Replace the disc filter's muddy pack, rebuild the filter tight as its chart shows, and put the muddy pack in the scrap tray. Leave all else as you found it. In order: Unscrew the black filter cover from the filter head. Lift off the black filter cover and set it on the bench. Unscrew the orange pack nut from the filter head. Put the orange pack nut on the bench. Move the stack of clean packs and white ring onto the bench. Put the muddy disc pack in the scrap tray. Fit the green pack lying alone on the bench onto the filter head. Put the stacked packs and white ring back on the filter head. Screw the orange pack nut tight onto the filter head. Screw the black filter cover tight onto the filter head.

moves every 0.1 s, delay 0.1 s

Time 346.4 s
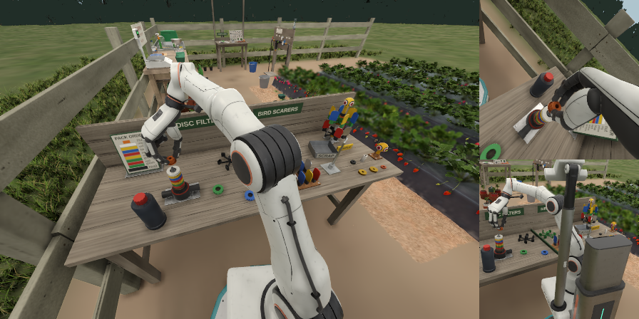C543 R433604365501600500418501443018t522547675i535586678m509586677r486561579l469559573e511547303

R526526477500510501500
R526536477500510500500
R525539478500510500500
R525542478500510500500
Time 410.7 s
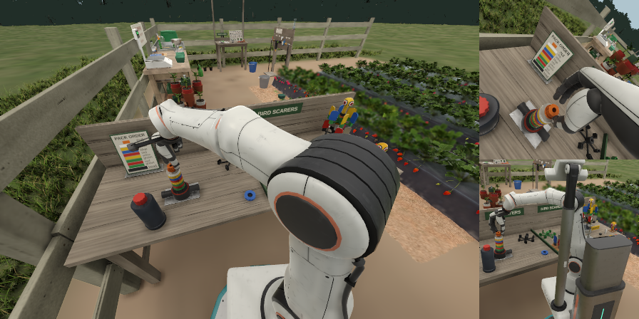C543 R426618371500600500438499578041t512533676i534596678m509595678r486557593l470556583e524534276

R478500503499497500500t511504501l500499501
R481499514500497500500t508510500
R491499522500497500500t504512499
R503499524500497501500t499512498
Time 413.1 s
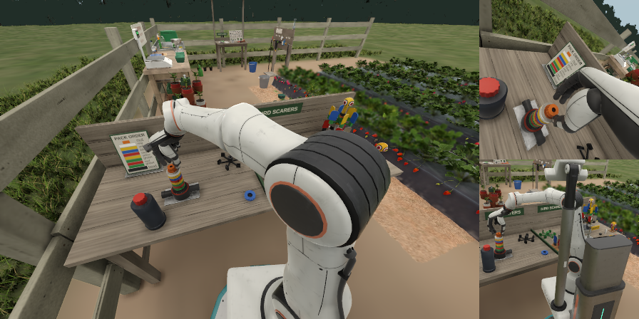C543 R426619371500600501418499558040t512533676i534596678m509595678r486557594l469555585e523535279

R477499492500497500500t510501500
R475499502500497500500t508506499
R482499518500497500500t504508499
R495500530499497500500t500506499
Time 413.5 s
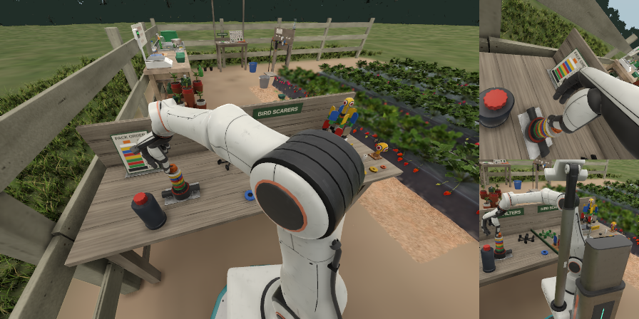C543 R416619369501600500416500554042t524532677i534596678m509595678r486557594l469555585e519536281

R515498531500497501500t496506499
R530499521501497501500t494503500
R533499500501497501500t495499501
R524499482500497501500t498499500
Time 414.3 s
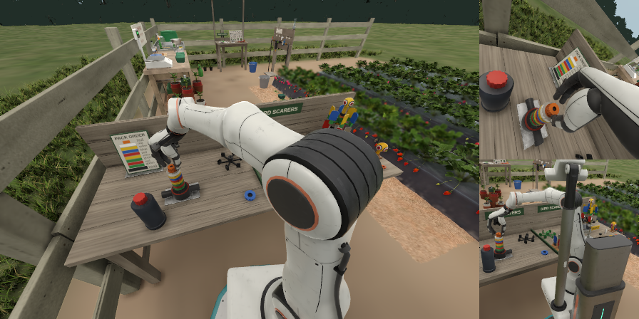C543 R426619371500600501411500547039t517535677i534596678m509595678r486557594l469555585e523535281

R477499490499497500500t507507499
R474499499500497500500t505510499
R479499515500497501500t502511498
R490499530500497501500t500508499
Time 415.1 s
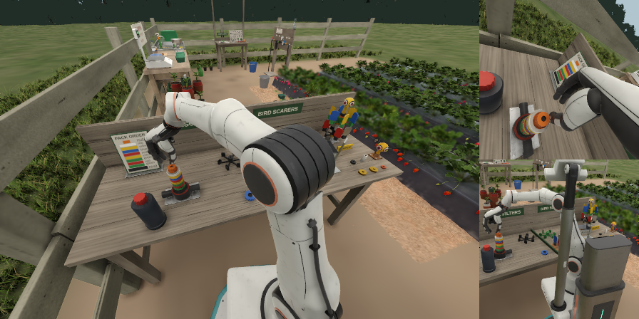C543 R422619379500600500407500538035t522539677i534596678m509595678r486557594l469555585e516539290

R513499475t499499500
R501499476
R497500484
Rt505503500
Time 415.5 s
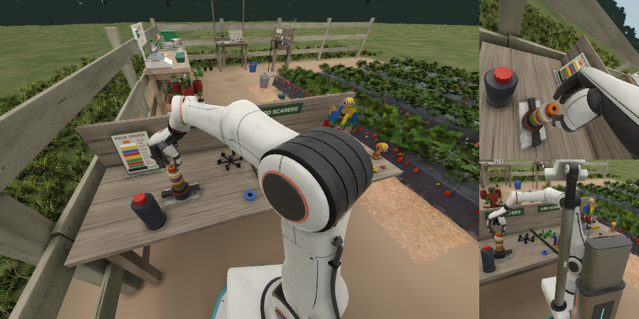C543 R426619370500600500407500536039t517535677i534596678m509595678r486557594l469555585e522536283

Rt506504499
Rt506505499
Rt506506499
hold
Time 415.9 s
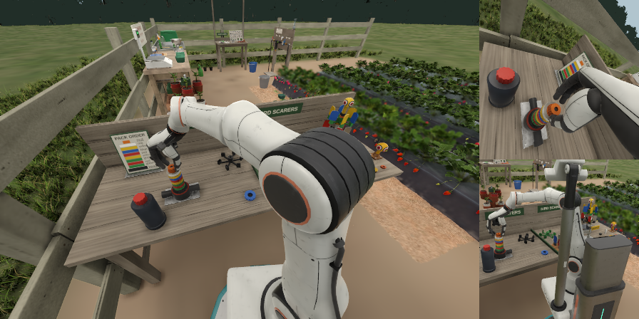C543 R426620370500600500407500536040t520534677i534596678m509595678r486557594l469555585e522536282

Rt505507499
R496498496t505508499
R491499490t505509499
R483499487t504510499
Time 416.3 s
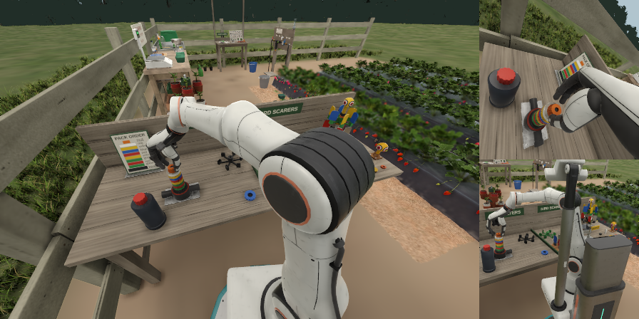C543 R426620369500600500407501536040t521534677i534596678m509595678r486557594l469555585e522536282

R475499491t503511498
R474499502t500511498
R482499520t498503499
R496499531t496496501
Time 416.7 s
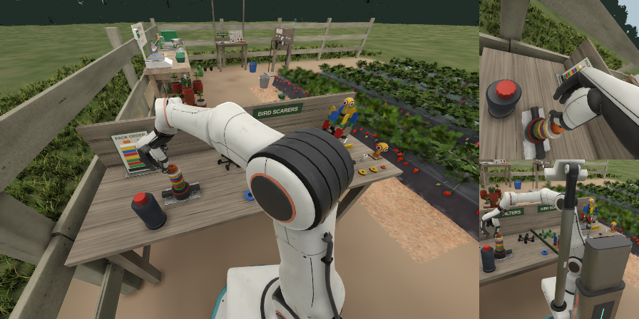C543 R416620368501600500407501536030t525544675i534596678m509595678r486557594l469555585e518537284

R514499532t497494501
R527499519t498495501
R530499498
R523498482
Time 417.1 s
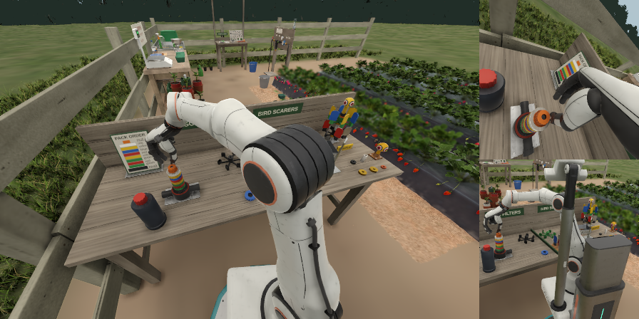C543 R422620378500600499407500536035t522539677i534596678m509595678r486557594l469555585e516539290

R509499476
R500500478t501499500
R497500486t504500500
Rt505503500
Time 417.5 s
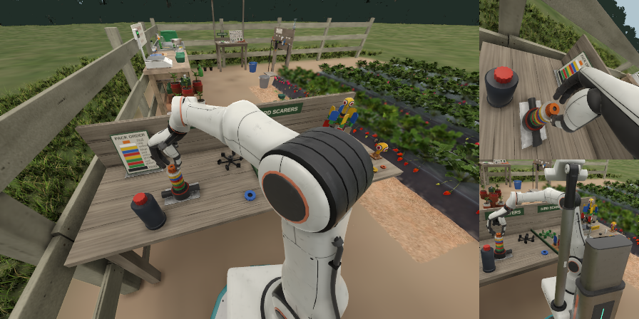C543 R426620371500600500407500536039t517535677i534596678m509595678r486557594l469555585e522536283

R499499498t506504500
Rt506506499
hold
Rt505507499
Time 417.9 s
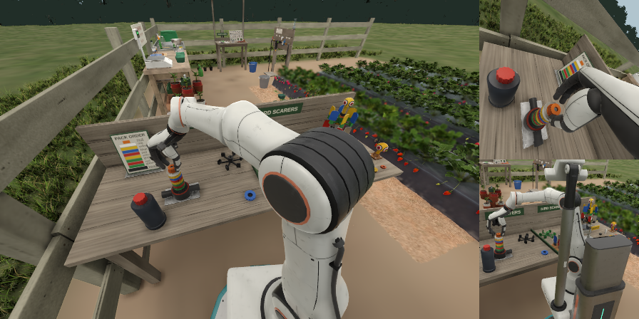C543 R426620370500600500407500536040t520534677i534596678m509595678r486557594l469555585e522536282

Rt504506499i500498500
R502498497t501503500i500494500m500495501
R508496494m500495501
R509496494t500501500i500494500m500495500
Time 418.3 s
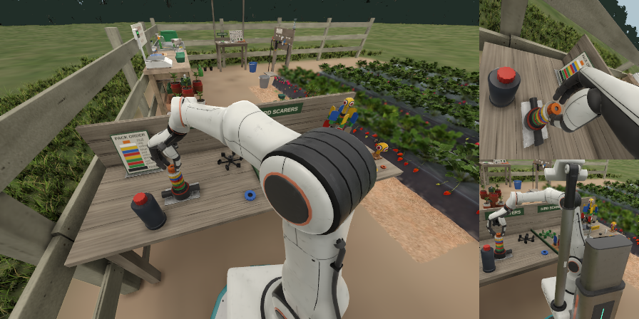C543 R427620369500600500407500536035t522536677i534592678m509593678r486557594l469555585e522536282

R506498497i500494500m500494500
Ri500494500m500498500
Rt500507498i499496498m500496498l501500499
Rt501520495i498491496m500491495r500501497l501501497
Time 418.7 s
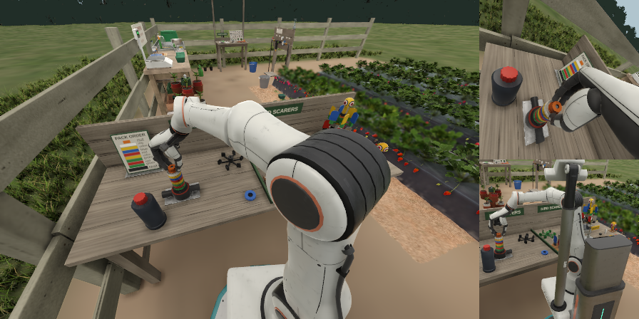C543 R429619368500600500407500536031t521536677i534588679m509590679r486557594l469555585e524535280

Rt503532490i497485494m499484492r500500496l501501496
R502499499500505500500t503534488i497481493m499481491r500500496
R502498499500515500500m499480491r499500496l501501496
R502498499500521500500i497480493m499479491r499500496
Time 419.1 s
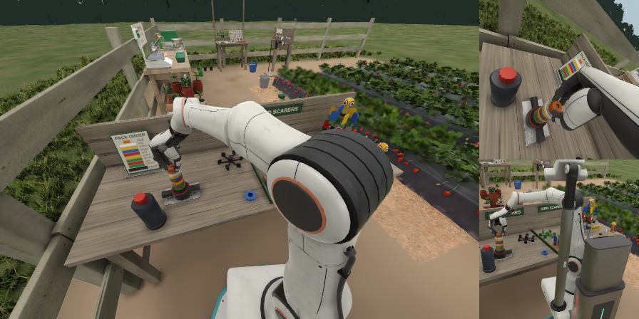C543 R429619368500600500409500542021t522546675i534587678m509590678r486557589l470556581e524535280

R502498499500523500500r500501496l500501497
R501498499500523499500r500501496l500500497
R501498499500523499500t504531488r500501496l500501497
R501498499500523500500
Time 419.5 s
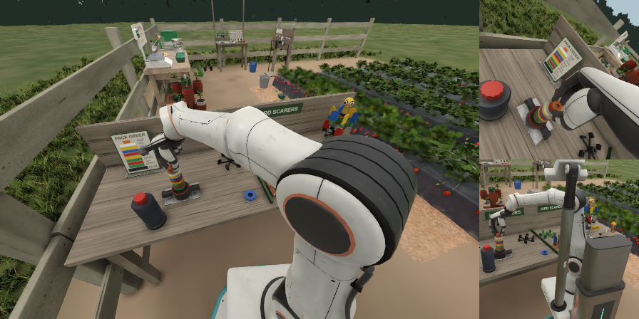C543 R429619368500600499429500570020t521546675i535586678m508589678r486558584l470557576e526534275

R501498499500523500500r500501497l500501497
R501498499500524499500
R501498499500523499500r499502498l500501498
R501498499500517499500
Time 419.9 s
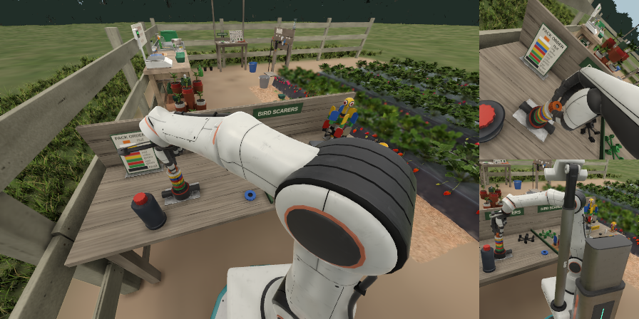C543 R429619368499600500457500590020t519546675i535586678m508589679r486559581l469559573e526534273

R502498500500508499500
R502498500t510531488m500479490r500502499
hold
hold
hold
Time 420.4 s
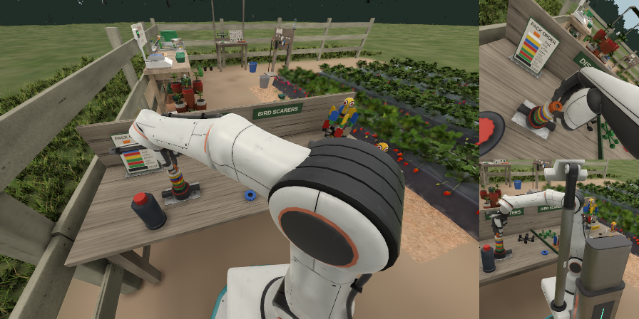C543 R429619368500600501467499594020t517546675i535586678m509589679r486561580l469559572e524534274

R502498500499506500500t511532488i495481493
R502498500499511500500
R502498499500513500500
R502498499500513500500t513532488
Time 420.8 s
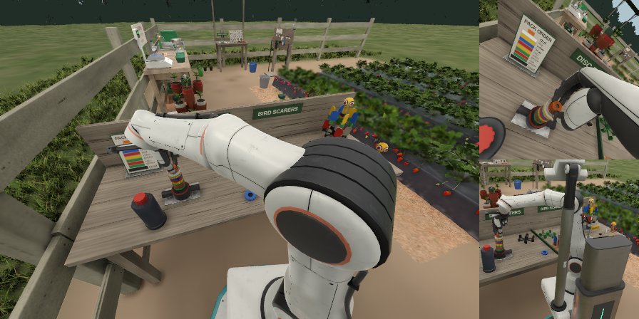C543 R429619368500600500477499597020t516546675i535585678m509589679r486561580l469559572e523534274

R502498500499513500500
R502498500499512500500t516532488
R502498499499508499500
R502498499499504499500t518533487m498478489
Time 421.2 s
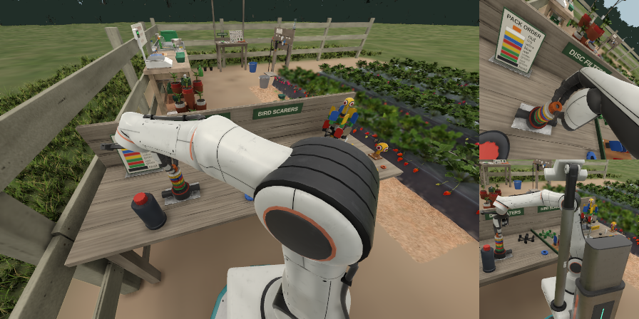C543 R429619368499600501493499600019t514546675i535584677m510590679r486561580l469559572e520535275

hold
Rt519533487
hold
Rt520533487i495482493
hold
Rt521534487
Rt516525492i496486495m499483492
Rt506509498i499495499m500494498
R502497499t500499500i501500500m500501500
Rt500499500i500501500m500502500
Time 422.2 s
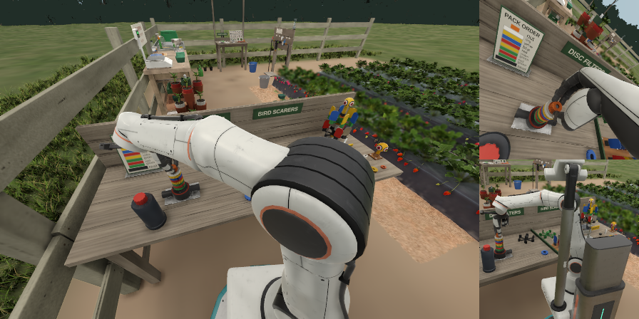C543 R428619368500600501494499600020t515546675i534585678m509589679r486561580l469559572e519535275

R502497499t500498500i500501500m500502500
R501497500t500498500i499502500m500502500
R501496500500500500500t501494500i499506499m500505500r500499502l500499502
R501489499500497500500t503489501i500513499m500509499r500500505l500500504
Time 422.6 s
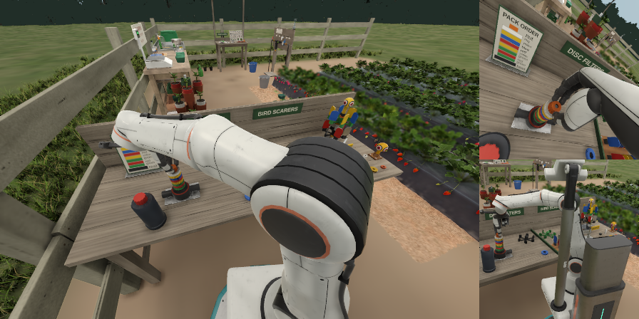C543 R429618368500600500495500600025t515543675i535588678m509592679r486561580l469559572e519535276

R501480498500494500500t505489501i499514500m500509499r500499506l501497507
R498467494500489500500i499509500r500499504l501499504
R495459488500485500500t503497501r500496506l501497507
R489460476500483500500r500497505
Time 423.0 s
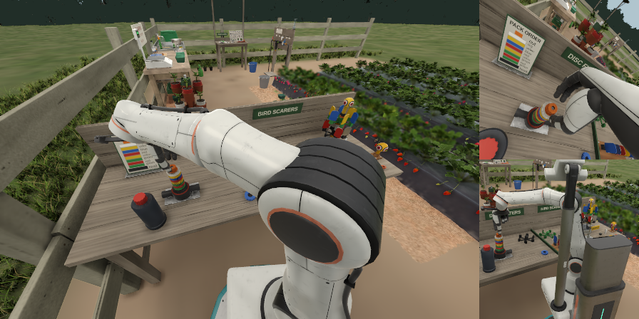C543 R429613368500600500489500599047t519533676i534601678m509601678r486560585l469557578e522534274

R483473465500483500500r500498505l501498504
R477488457500482500500t501500500i500499501r500500503l501500502
R477502454499482500500r500500503
R477514454499483501500i500499500
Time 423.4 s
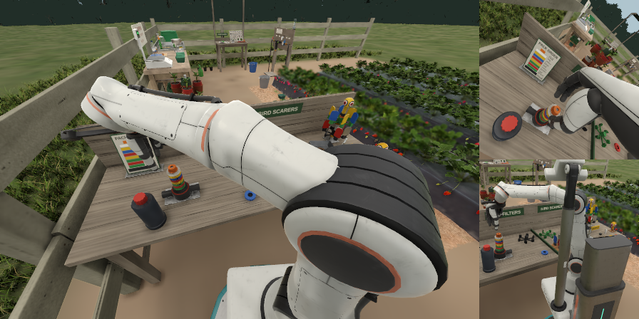C543 R421598354501600501460499592050t521531677i534603678m509602678r486557592l470555584e526533269

R479522458499483501500
R483531467499483501500
R489536478499483501500
R495531487499483501500
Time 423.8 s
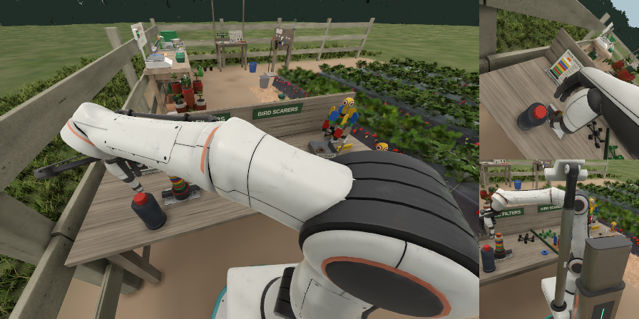C543 R411607336501600501438500578050t521531677i533602678m509602678r486557594l470555584e529533267

R499519496499484501500
R501509500499490501500
hold
hold
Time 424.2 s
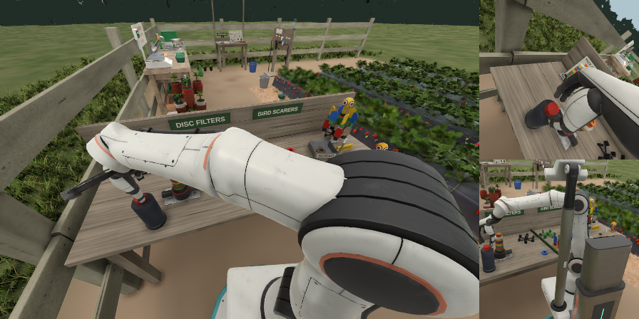C543 R410616332501600500422500563050t521531677i533602678m509602678r486557594l470555584e529533267

hold
hold
R502505500t500505500i500496500m500495500
R502511500
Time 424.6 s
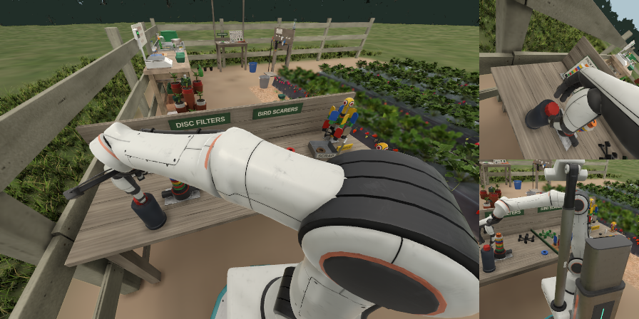C543 R410617333500600500422500563050t521531677i533602678m509602678r486557594l470555584e529533267

R502514500t500505500i500496500m500495500
R502513500t500504500i500496500m500494500
R501507500t500504500i500496500
Rt500504500i500496500m500494500
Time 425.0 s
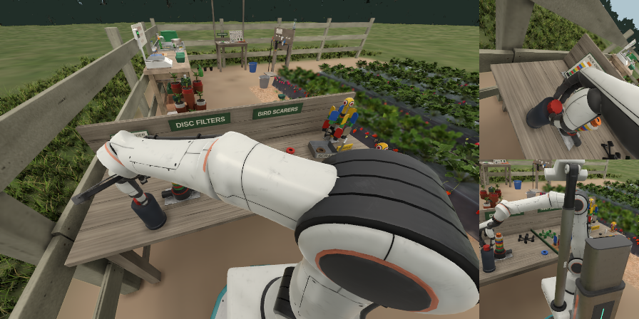C543 R410622333500600500422500563039t521536677i533597678m509596678r486557594l470555584e528533268

R501500499t500499500i500496500m500500499
Rt500507498i500497499m499496498r500500499
Rt502523494i499491498m499489496r500501496l500501497
Rt503537487i498485495m499483493r500500496l501500496
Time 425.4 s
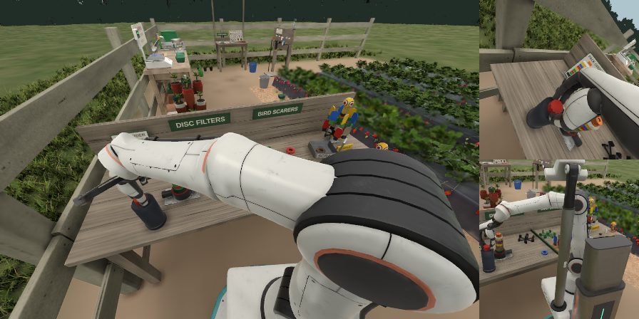C543 R410623333500600500422500563035t521537677i534593678m509593678r486557594l470555584e528533268

Rt504538486i497482494m499482492r500500496l501501496
Rt504538486i497481494m499480492r500500496l501501496
R501497500r500500496
R501491500500499500500t503537487r500501496l500501497
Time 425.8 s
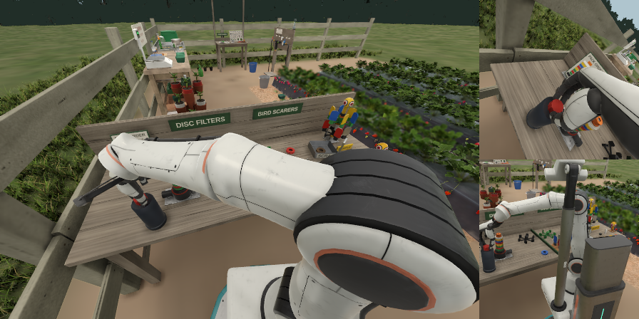C543 R410623333500600500422500563030t522541676i533593678m508592677r486557588l470557580e528533268

R501481500500498500500r500501496l500501497
R501466500500497500500
R501454500500496500500r499501496l500501497
R501447500500495500500
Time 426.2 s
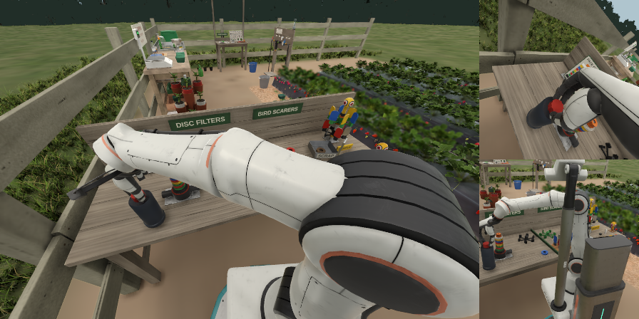C543 R410615333500600500421500561030t522541676i533593678m508592678r486558584l470558576e529533267

R501446500500495500500r499501497l500501497
R501445500500495500500
R502446502500495500500r500502499
R506450508499495500500
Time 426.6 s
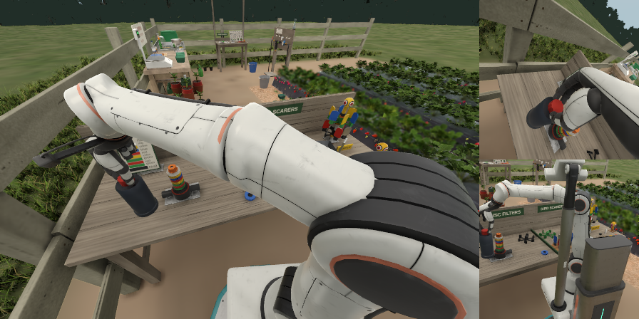C543 R410595333500600500417500555030t522541676i533593678m508592678r486559580l469559573e531532266

R510453517499495500500
R517464529500495500500
R522477539500496500500
R525490545500496500500
